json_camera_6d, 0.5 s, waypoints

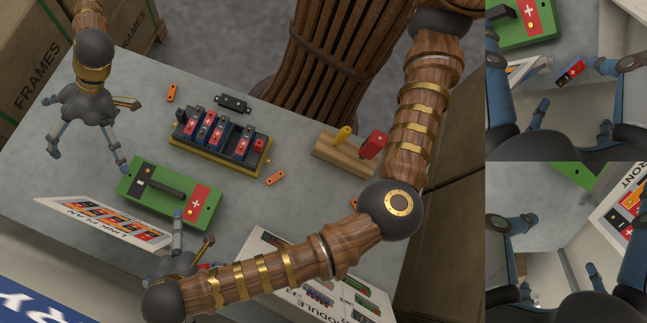R -419 -58 930, -38 64 67, -51 46 -73, 140, tips 0 -79 179, 146 0 157, 0 80 179, -146 0 158. L -136 270 868, -3 11 99, 99 -16 5, 116, tips 0 68 179, 143 0 160, 0 -68 179, -143 1 160. Base. Camera 1897, 0 -31 -95
{"right": {"position": [-0.419, -0.058, 0.930], "rotation": [0.772, 0.618, -0.150, -0.510, 0.462, -0.726], "gripper": 0.140, "thumb": [0.000, -0.079, 0.179], "index": [0.146, 0.000, 0.157], "middle": [0.000, 0.080, 0.179], "ring": [-0.146, 0.000, 0.158]}, "left": {"position": [-0.136, 0.270, 0.868], "rotation": [-0.166, -0.980, 0.108, 0.986, -0.162, 0.049], "gripper": 0.116, "thumb": [0.000, 0.068, 0.179], "index": [0.143, 0.000, 0.160], "middle": [0.000, -0.068, 0.179], "ring": [-0.143, 0.001, 0.160]}, "base": [0.000, 0.000, 0.000]}

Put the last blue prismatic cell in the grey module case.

{"right": {"position": [-0.419, -0.058, 0.930], "rotation": [0.772, 0.618, -0.149, -0.510, 0.463, -0.725], "gripper": 0.140, "thumb": [0.000, -0.080, 0.179], "index": [0.146, 0.000, 0.158], "middle": [0.000, 0.080, 0.179], "ring": [-0.146, 0.000, 0.158]}, "left": {"position": [-0.136, 0.274, 0.880], "rotation": [-0.160, -0.982, 0.104, 0.986, -0.154, 0.060], "gripper": 0.116, "thumb": [0.000, 0.068, 0.179], "index": [0.147, 0.000, 0.157], "middle": [0.000, -0.069, 0.179], "ring": [-0.151, -0.003, 0.152]}, "base": [0.000, 0.000, 0.000]}
